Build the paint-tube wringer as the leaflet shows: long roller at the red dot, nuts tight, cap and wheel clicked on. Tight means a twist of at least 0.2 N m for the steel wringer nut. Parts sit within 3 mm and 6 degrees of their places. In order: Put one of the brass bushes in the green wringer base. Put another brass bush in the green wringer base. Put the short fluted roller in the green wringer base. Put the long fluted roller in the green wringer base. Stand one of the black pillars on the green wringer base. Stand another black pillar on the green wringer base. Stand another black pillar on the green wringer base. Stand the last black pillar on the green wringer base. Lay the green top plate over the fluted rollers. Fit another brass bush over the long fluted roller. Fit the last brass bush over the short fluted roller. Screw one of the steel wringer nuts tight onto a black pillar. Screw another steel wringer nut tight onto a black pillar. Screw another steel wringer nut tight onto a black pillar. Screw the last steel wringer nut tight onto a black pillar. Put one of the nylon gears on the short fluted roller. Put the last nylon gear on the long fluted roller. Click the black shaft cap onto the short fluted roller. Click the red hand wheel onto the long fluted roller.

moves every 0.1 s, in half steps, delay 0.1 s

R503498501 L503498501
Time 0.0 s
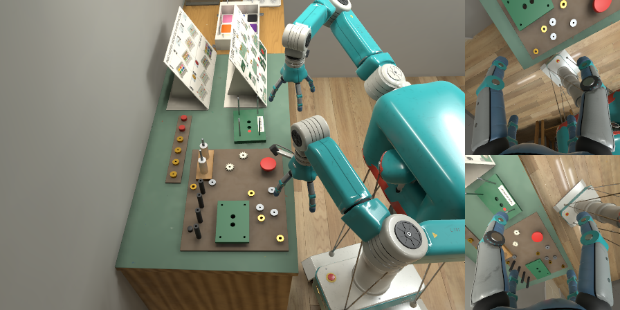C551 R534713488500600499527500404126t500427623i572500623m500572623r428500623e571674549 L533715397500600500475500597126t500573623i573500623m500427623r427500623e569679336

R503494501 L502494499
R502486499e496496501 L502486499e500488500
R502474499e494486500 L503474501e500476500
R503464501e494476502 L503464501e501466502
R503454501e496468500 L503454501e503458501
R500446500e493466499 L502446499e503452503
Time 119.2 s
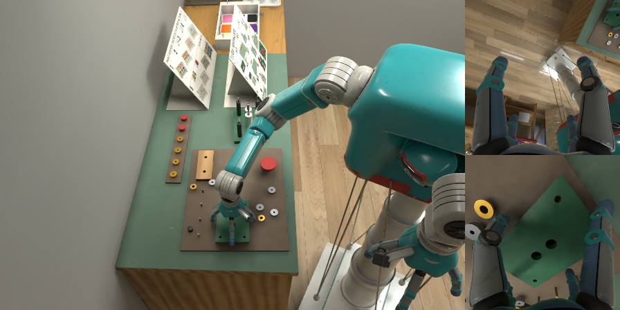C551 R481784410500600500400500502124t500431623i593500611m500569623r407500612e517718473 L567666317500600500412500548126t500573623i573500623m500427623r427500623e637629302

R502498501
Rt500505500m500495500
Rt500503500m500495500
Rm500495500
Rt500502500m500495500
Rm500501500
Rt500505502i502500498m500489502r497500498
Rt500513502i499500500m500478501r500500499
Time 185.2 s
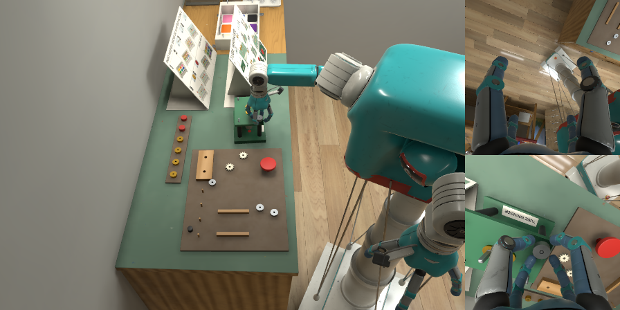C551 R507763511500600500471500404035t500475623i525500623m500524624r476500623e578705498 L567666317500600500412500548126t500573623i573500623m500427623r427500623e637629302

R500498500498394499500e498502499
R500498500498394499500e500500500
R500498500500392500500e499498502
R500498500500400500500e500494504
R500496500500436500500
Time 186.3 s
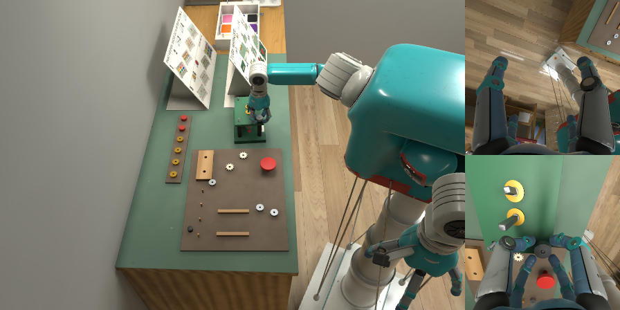C551 R507763510500600500577500436034t500476623i524500624m500523624r477500623e578704499 L567666317500600500412500548126t500573623i573500623m500427623r427500623e637629302

R499498502500508500500t500505500i494500500m500494500r506500500
R500498500500512500500t500505500i494500500m500494500r506500500
R500498500500518500500t500501500i499500499m500498499r506500500
R500500500500534500500t500504498i493500496m500492496r506500497
R500500500500552500500t500511494i483500491m500483491r515500491e496526480
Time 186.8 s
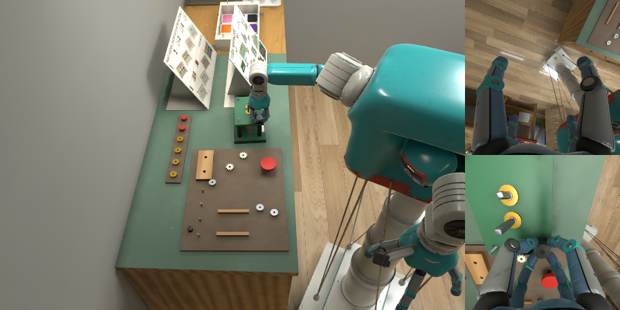C551 R507763511500600500568500427023t500481624i519500624m500518624r482500625e578704499 L567666317500600500412500548126t500573623i573500623m500427623r427500623e637629302

R500498500500578500500t500516492i476500487m500477487r521500487
R500498500500600500500t500513493i480500490m500481490r517500490
R498498499502610501500t500512494r517500491e489542462
R498496499502612501500t500513494m500480490r518500491
R498496499501610503500
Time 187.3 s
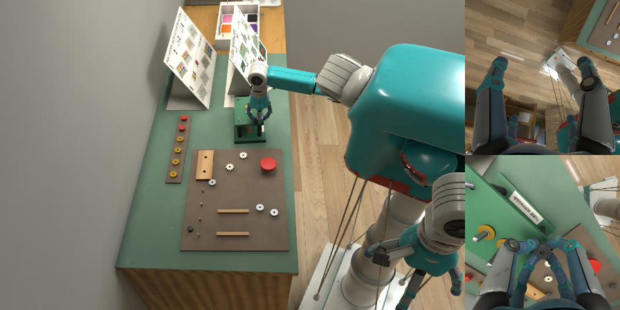C551 R507763511500600500493500400020t500483623i517500623m500516623r484500623e576713491 L567666317500600500412500548126t500573623i573500623m500427623r427500623e637629302

R498498499501610503500t500515492i478500488m500478487r520500488e482538458
R500498500502610501500t500516491i476500486m500476486r522500487e485526471
R500496500500612500500t500517491i475500486m500475485r523500486e493508490
R500496500500612500500e498502499
R500496500502612501500t500512494i482500491m500482491r517500491e501500503
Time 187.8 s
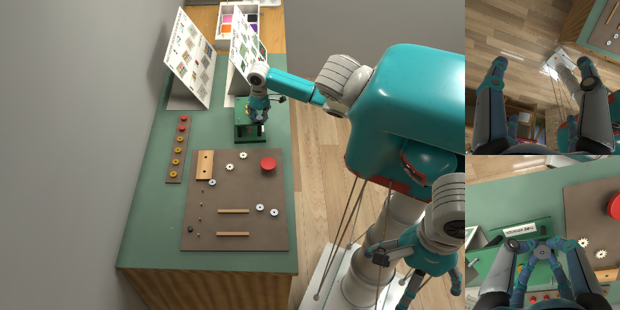C551 R507763511500600500411500455019t500483623i517500623m500516623r484500623e573720484 L567666317500600500412500548126t500573623i573500623m500427623r427500623e637629302

R500496500502610501500e499502497
R501496498501612503500e499500497
R499498497499612502500m500482490e499502497
R499498497500612500500e498502499
R499498497500612500500t500514493i480500489m500479488r520500489e499500502
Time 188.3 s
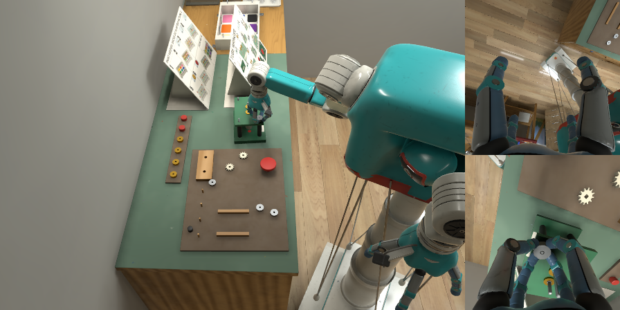C551 R507763511500600500415500552020t500483623i517500623m500516624r483500623e573720483 L567666317500600500412500548126t500573623i573500623m500427623r427500623e637629302

R499498497502612501500t500515491i478500487m500477486r522500487e500500500
R499496497501610503500t500517491i476500486m500475485r524500486e500500500
R499496497499612502500r524500485e498504495
R499496497499610502500e497502497
R499496497500612500500e495504496
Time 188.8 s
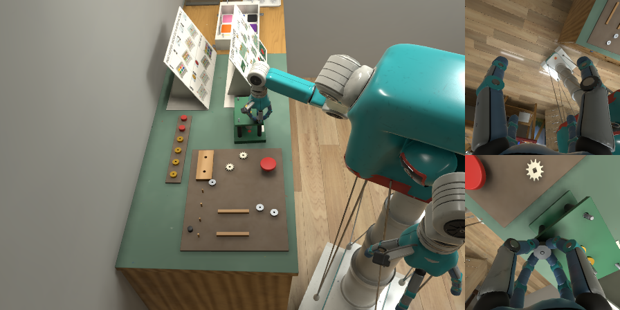C551 R507763511500600500501500600019t500483623i516500623m500516623r483500623e573721483 L567666317500600500412500548126t500573623i573500623m500427623r427500623e637629302

R498496499502612501500
R498496499502612501500
R496496498501612503500
R496496498501610503500
R496496498500610500500
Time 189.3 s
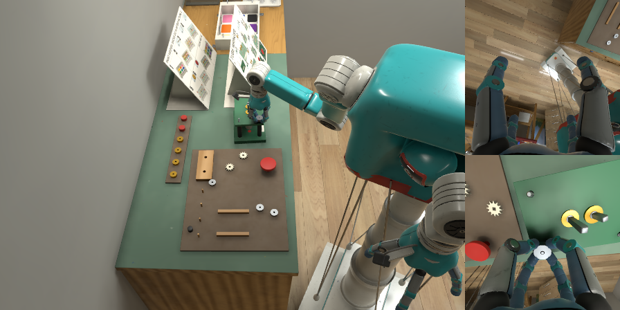C551 R507763511500600500581500559019t500483623i516500623m500516623r484500623e569726477 L567666317500600500412500548126t500573623i573500623m500427623r427500623e637629302

R496496498500612500500
R496496498502612501500
R496496498502604501500
R496496498500566500500
hold
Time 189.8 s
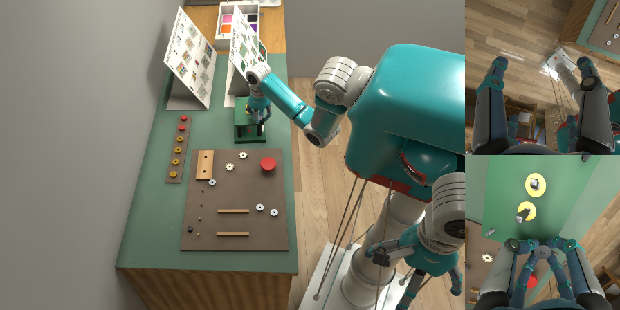C551 R508763511500600500590499457019t500484623i517500623m500516623r484500623e557733465 L567666317500600500412500548126t500573623i573500623m500427623r427500623e637629302

hold
hold
R498496499501496503500t500509496i487500494m500486493r512500494
R498496499501492503500t500501500i499500500m500499500r501500500
R498496499500480500500t500499500i501500500m500501500r499500500
R498496499500462500500t500497500i502500500m500502500r497500500
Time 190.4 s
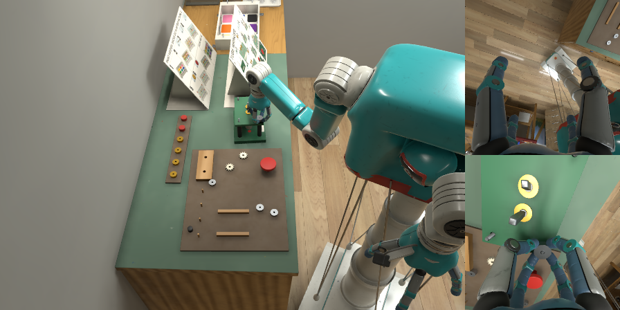C551 R508763511500600500589500454020t500483623i517500623m500517624r484500623e556733463 L567666317500600500412500548126t500573623i573500623m500427623r427500623e637629302

R500498500500430500500t500496499i503500499m500503499r496500499
R500498500498402499500t500494500i506500499m500507499r494500500
R501498503498392499500e546474552
R501498503500390500500m500504499e562454575
R502498501500388500500i501500500m500501500r498500500e561444579
